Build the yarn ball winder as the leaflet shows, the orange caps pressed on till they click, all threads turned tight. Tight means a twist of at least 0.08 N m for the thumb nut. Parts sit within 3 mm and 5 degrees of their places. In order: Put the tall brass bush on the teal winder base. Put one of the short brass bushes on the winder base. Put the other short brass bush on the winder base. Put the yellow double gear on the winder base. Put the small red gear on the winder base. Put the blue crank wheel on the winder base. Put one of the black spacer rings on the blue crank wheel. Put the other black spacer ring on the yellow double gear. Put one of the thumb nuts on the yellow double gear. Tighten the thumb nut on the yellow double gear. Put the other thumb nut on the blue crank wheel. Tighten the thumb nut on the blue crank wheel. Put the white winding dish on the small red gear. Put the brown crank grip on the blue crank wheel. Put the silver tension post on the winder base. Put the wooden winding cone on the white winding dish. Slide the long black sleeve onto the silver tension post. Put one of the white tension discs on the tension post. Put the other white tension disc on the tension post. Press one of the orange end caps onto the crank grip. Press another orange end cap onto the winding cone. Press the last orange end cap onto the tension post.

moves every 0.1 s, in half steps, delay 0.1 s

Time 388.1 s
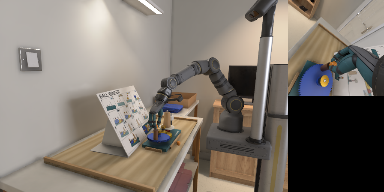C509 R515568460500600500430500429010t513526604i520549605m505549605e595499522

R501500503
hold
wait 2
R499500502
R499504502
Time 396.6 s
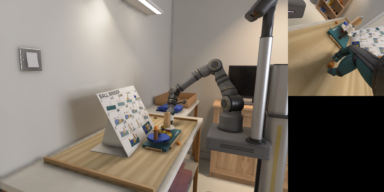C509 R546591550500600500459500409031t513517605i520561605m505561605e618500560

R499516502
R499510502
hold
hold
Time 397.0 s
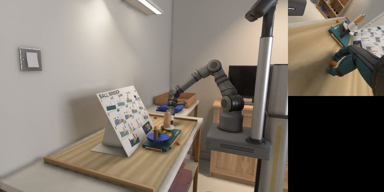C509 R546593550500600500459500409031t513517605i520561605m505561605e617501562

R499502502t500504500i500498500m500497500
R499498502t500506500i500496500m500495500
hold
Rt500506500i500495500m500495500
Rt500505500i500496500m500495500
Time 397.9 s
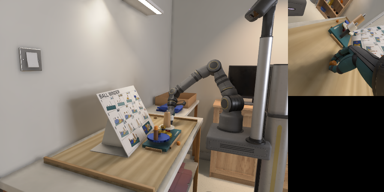C509 R546593551500600500459500409013t513526605i520552605m505551606e617501562

Rt500505498i500499499m500498499
Rt501512496i499496498m500496497
Rt502518493i499494497m500493496
Ri499493498
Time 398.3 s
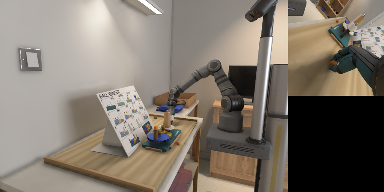C509 R546593551500600500459500409010t513528604i520552605m505550605e617501562

Ri499492497
Rt501515495m499493497
Rt501514495i498491497
hold
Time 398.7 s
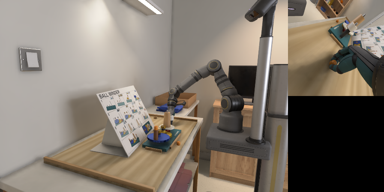C509 R546593551500600500459500409009t513529604i521552605m505550605e617501562

R500498500
R500486500
R500470500
R500440500
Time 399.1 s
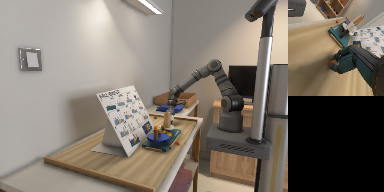C509 R546591550500600500459500409009t513529604i520552605m505550605e617501561

R497414495
R492394472498494499500
R485392444498488499500
R477402412498476499500
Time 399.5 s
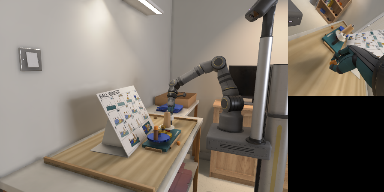C509 R546575548500600500460500408009t513529604i520552605m505550605e620495554

R471418391500466500500
R467432379500460500500
R465440377498460499500
R465442377498462499500
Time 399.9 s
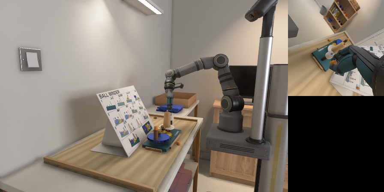C509 R540560528500600501480501402009t513529604i520552605m505550605e618492546

R465444379498464499500
R468454388500466500500
R474470403499470502500
R484496440499482502500
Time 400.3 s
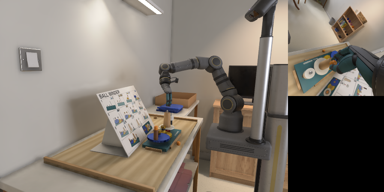C509 R534551505500600501504501400009t513529604i520552605m505550605e608496546

R494516473497492501500
R499518496
hold
hold
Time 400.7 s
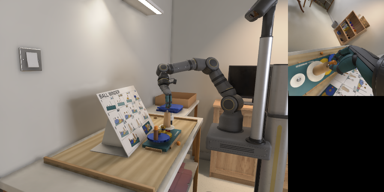C509 R533553500500600500509500400009t513529604i520552605m505550605e603498545

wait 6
R501500504
R501502509
R501506509t500514496i498490497
R500510506
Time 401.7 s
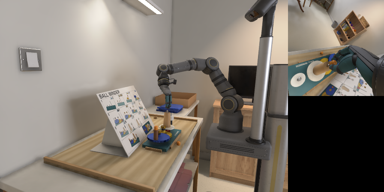C509 R533553500500600500509500400009t513529604i520552605m505550605e603498545

R501512503
R499510502
R500506500
hold
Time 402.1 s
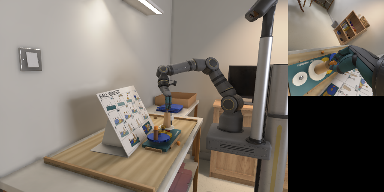C509 R533555501500600500509500400009t512528605i520551605m505550605e603498546

R501502498t501516494i498492497m500494498
R500502500
R500504500
R499504502
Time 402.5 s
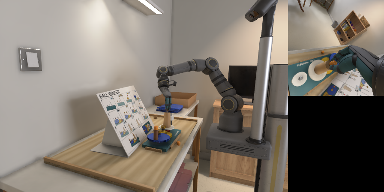C509 R533555500500600500509500400009t512529604i519551605m505550605e603499546

R499506502
R499508502
R501508503
hold
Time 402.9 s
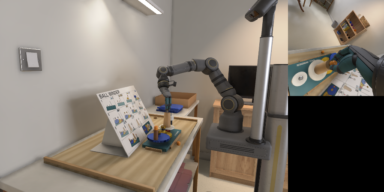C509 R533556500500600499509500400009t512529604i519551605m505550605e602499546

hold
R499498502
R499490502
R499484502t503515495
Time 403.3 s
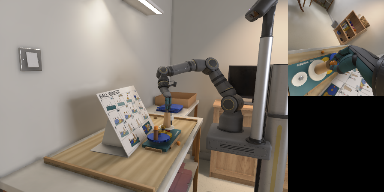C509 R533556500500600499509499400009t512528604i519551605m505550605e603499546

R501480503
hold
hold
R499498502
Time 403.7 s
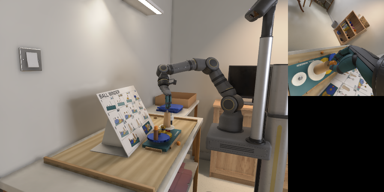C509 R533553501500600500509500400009t512528604i519551605m505550605e603498545

hold
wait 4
R501500498
R501502498
R501506498
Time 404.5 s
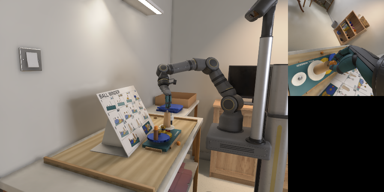C509 R533553500500600500509500400009t513528604i519551605m505550605e603498545

R500510500
R502512501
R502510501
R500506500
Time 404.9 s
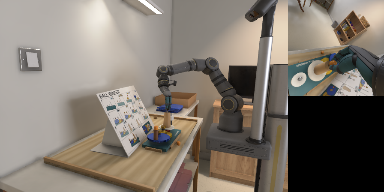C509 R533555500500600500509500400009t513528604i519551605m505550605e603498546

hold
R498502499
R498502499
R500504500
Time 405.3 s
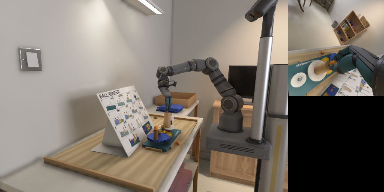C509 R533556500500600500509500400009t513528604i519551605m505550605e602499546

R500506500
R501506503
R501508503
hold
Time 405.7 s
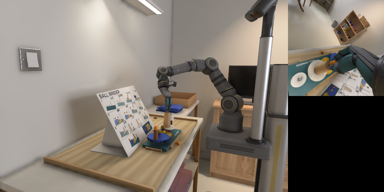C509 R533556500500600500509500400009t513528604i519551605m505549605e602499546

hold
hold
R499502502
R499504502
R500510500
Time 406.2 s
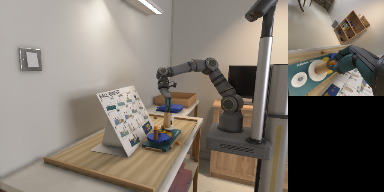C509 R533557500500600500509500400009t513528604i519551605m505549605e602499546

R500512500
R500514500
R499516502
R499516502
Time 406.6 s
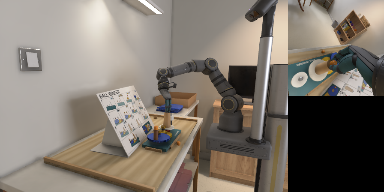C509 R533558500500600500509500400009t513528604i519551605m505549605e602499546

Rt502516494i500493498m500494497
hold
hold
R500508500
R500502500
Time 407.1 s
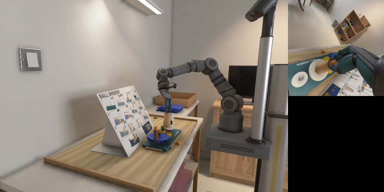C509 R533559500499600500509500400009t513528604i520551605m505549604e602499546

R500496500
R500490500
hold
hold
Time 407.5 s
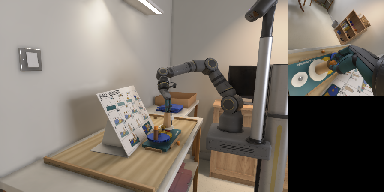C509 R533558500500600500509500400009t513528604i521551605m505549604e602499546

R502494501
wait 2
Rt501512496i499495498m500495498
Rt500504499i500498499m500498499
Rt500499500i500501500m500501500
Rt500499500i500501500m500501500
Rt500499500i500502500m500502500
Rt500499500i500503500m500503500
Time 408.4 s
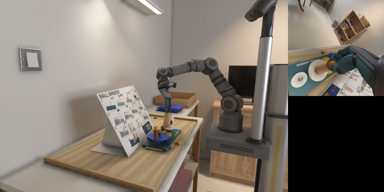C509 R533557500500600500509500400013t513526605i521552605m505551605e602499546

Rt500495499i500506500m500507499
Rt500491499i500507500m500509500
Rt500493500
Ri499503500
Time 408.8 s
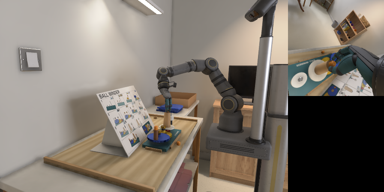C509 R533557500500600500509500400023t513521604i521558605m505557604e602499546

hold
hold
R499496502
R499488502t500501500
R500474500
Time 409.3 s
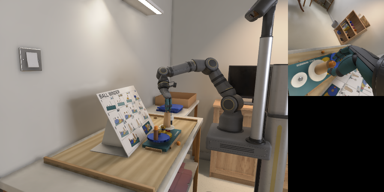C509 R533557500500600500509500400031t513517604i520561605m505561605e602499546

R508458490500504500500
R515452473500510500500
R530478441500520500500
R542514413500528500500
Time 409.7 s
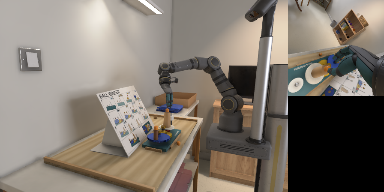C509 R535550497500600500505500400030t513518604i520561605m505561605e605497544

R544550399500536500500
R539572401500538500500
R530594417498534499500
R522606436498524499500
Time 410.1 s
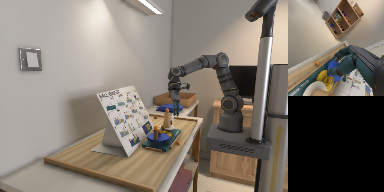C509 R542559478500600501483501401030t513518604i520561605m505561605e613491535

R513608462498514499500
R505598485
R501574496
R500550500
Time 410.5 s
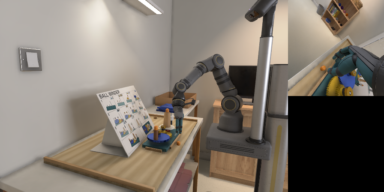C509 R545579472501600500475500403030t513518604i520561605m505561605e607494536

R499524502
hold
R501500503
hold
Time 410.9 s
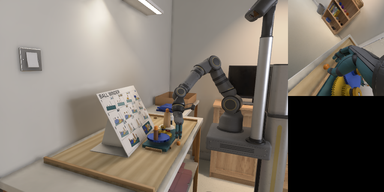C509 R545583472500600500475500403030t513518604i520561605m505561605e603496537

hold
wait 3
R497508501
R496518501
R496530499
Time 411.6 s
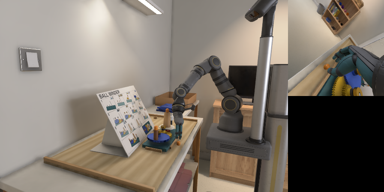C509 R545584472500600500475500403030t513518604i520561605m505561605e602496537

R500538500
R502536501
R501528503
R499520502
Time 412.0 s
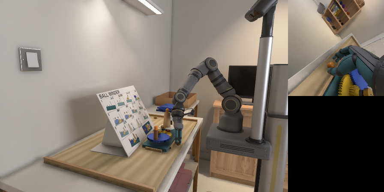C509 R544591471500600500475500403030t513518604i520561605m505561605e598499538

R499516502
R499510502
hold
hold
R499500502t500504500i500496500m500496500
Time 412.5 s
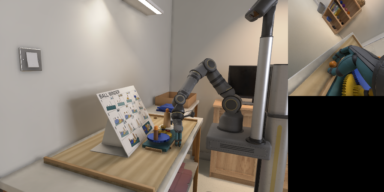C509 R544593471500600500475500403030t513518604i520561605m505561605e596500538

R499498502
Rt500505500i500496500m500496500
Rt500504500i500496500m500496500
Rt500504500i500496500m500496500
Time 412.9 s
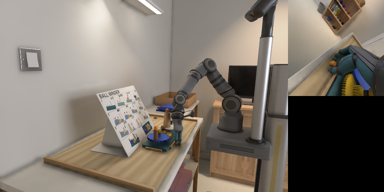C509 R544593471500600500475500403022t513522604i520557605m505557605e596500538

Rt500504500i500496500m500496500
Rt500504500i500496500m500496500
Rt500504500i500496500m500496500
Rt500504500i500496500m500496500
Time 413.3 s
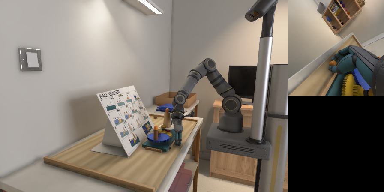C509 R544593471500600500475500403014t513525605i520552605m505552605e596500539

Rt500499500i500501500m500495500
Rt500502500i500499500m500499500
Rt500508498i499496499m500498499
Rt501515495i499493498m500496497
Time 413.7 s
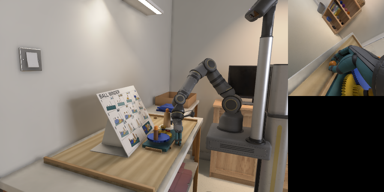C509 R544593471500600500475500403013t513525605i520552606m505549606e596500539

Rt501514496
Ri499493498m500495498
hold
hold
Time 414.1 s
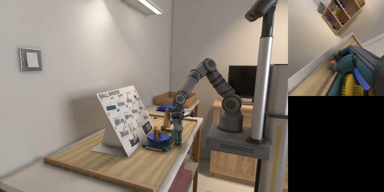C509 R544593471500600500475500403010t513528604i520551606m505549605e596500539

R499484502i499492497m500494497
R501468504t501513496
R505444523500496500500
R510428546500492500500
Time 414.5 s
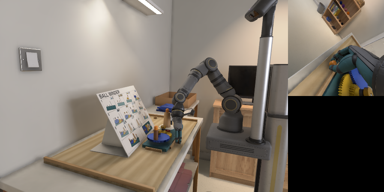C509 R544589472500600500475500403009t513528605i521550605m505549605e598499538

R517426582500484500500t502515495
R522434611500478500500t502517494i498492497m499493497
R521438627500474500500i498491497
R514436629501472498500
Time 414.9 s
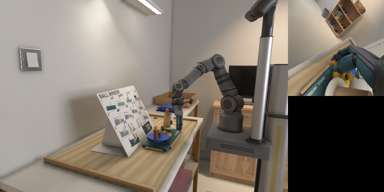C509 R547576487499600500485500401009t513528604i521550605m505549605e610494541

R495426621501474498500
R477418613501474498500
R463424597501476498500
R461442580501480498500
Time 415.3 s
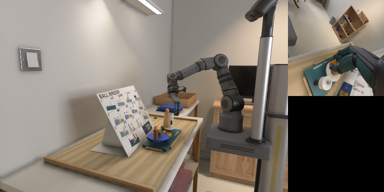C509 R546562509499600500502500400008t513528604i521550605m505549605e617493545

R473480550501486498500
R488510523
R496518505
R500510500
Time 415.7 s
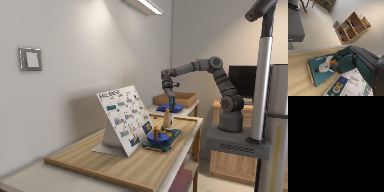C509 R541559517500600500510500400008t513528604i521550605m505549605e612497551

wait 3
R499500502
hold
hold
R499504502
R501512504
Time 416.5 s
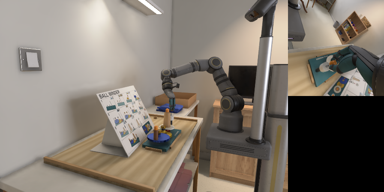C509 R541560517500600500510500400008t513528604i521550605m505549605e611497552

R501518504
R501520503
R500516500
R500512500
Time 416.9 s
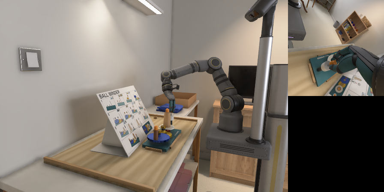C509 R541563517500600500510500400008t513528604i521550605m505549605e611498552

R500506500
R500504500
R498502499
R498502499
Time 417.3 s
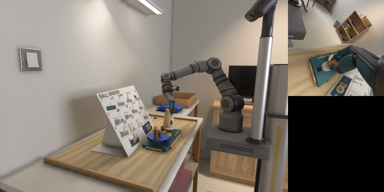C509 R541565517500600500510500400008t513528604i521550605m505549605e610498553

R498504499i497490497
R500504500
R501506503
R501506503
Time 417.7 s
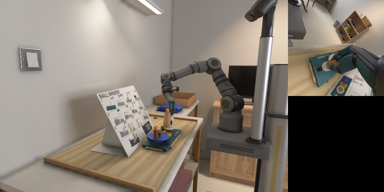C509 R541566517500600500510500400008t513528604i520550606m505549605e610498553

hold
hold
hold
R499502502
R499504502
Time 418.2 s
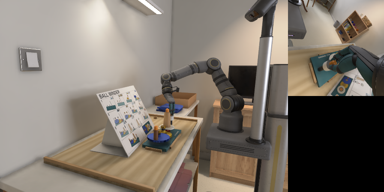C509 R541566517500600500510500400009t513528604i520551606m505549605e610498553

R499508502
R500512500
R500514500
R499516502
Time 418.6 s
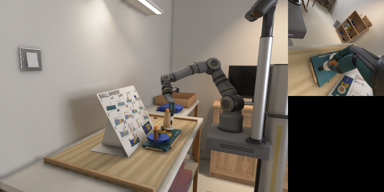C509 R541567517500600500510500400008t513528604i520550606m505549605e609499554

hold
Ri498492497
hold
hold
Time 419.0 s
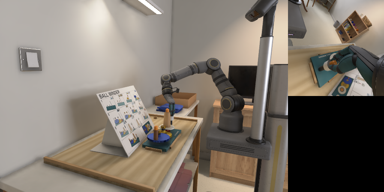C509 R541568517500600500510500400008t513528604i520550606m504549605e609499554

R499508502
R499502502
R499494502
R499488502
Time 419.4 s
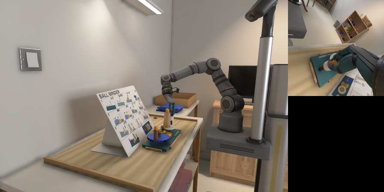C509 R541568517500600500510500400009t513528604i520551605m504549605e609499554

hold
R500492500
hold
hold
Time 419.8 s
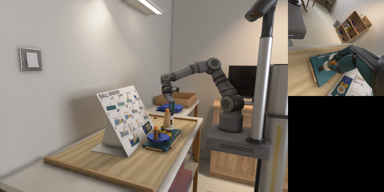C509 R541566517500600500510500400009t514528604i520551605m504549605e610499553

hold
R499502502
R499506502
R499508502
R501508503
